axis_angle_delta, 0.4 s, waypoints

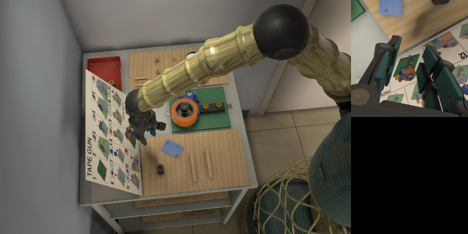R 767 -213 147, 1 0 -100, 70 71 0, 36. Base. Camera 682 320 1286, -2 -46 -89, -100 7 -1

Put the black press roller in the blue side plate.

position: -4.6 9.7 -5.0; rotation: 0.07 0.01 -1.00 6.6
base: 0.0 0.0 0.0
